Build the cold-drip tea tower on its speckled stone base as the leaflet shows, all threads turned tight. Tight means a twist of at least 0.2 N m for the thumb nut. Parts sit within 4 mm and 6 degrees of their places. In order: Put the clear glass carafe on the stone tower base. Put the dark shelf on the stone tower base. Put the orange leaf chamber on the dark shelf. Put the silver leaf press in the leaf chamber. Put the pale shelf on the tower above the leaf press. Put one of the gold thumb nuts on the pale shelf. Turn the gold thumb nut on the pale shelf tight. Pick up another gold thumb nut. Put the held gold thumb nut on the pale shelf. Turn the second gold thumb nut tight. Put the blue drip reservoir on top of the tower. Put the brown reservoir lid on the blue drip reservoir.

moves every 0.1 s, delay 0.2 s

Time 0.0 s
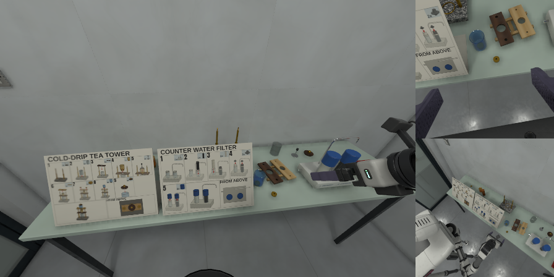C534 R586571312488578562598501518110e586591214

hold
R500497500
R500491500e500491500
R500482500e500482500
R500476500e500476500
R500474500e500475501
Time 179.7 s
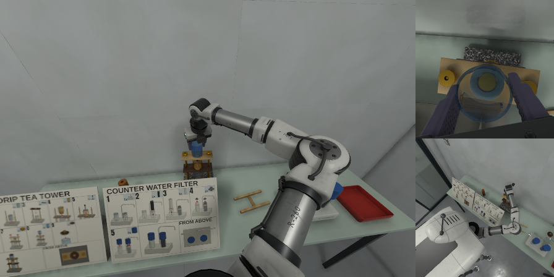C534 R488604383488595528592500540057e562553306

hold
hold
R500502500499500500513
hold
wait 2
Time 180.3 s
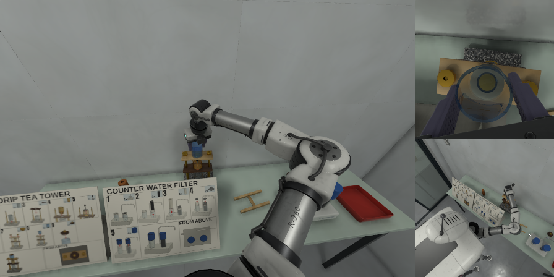C534 R488604383487595529592500540057e562553306

hold
hold
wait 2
R501487500
R503473500
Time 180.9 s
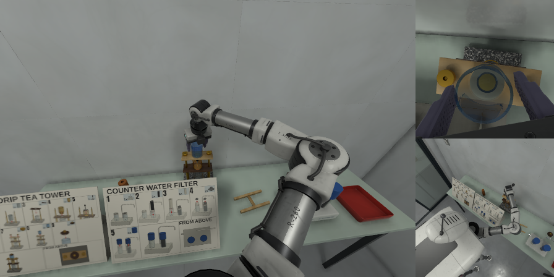C534 R488604383487595528592500540070e562553306

R512463501e501488493
R522461502501501500474e505489489
R536469504502507499500e511498487
R546481505502514499500e516506486
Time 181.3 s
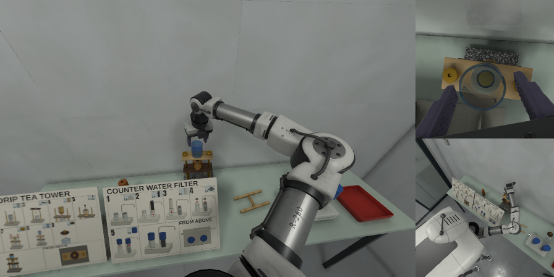C534 R491592383488595528592500540070e563548303

R552495506502517500500e518508484
R554504507502516499500
R554510506502515499500
R552513505502514499500
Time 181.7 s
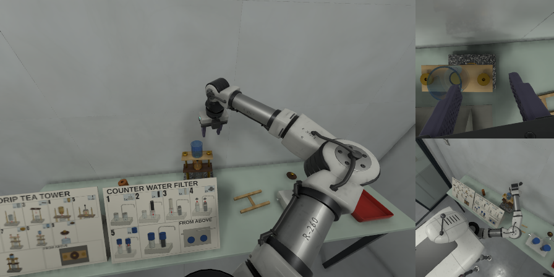C534 R511586385494594533598499521045e570551296

R552514505502514499500
R552514505502513499500
R552514505503513499500
R552514505503513499500
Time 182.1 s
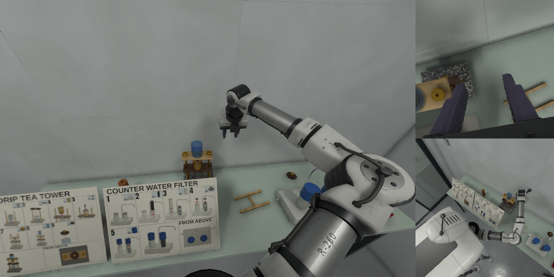C534 R534591387502593536600497500044e576554288

R552514505502513499500
R553513505502514499500
R552513505502514499500
R552514504502513499500
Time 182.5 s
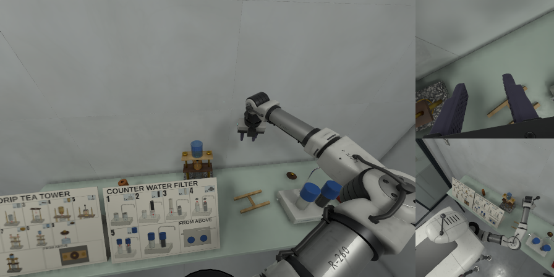C534 R556597389510592538598497481044e580557283

R552514504502513499500
R552514504502513499500
R552513505503513499500
R552514505503513499500
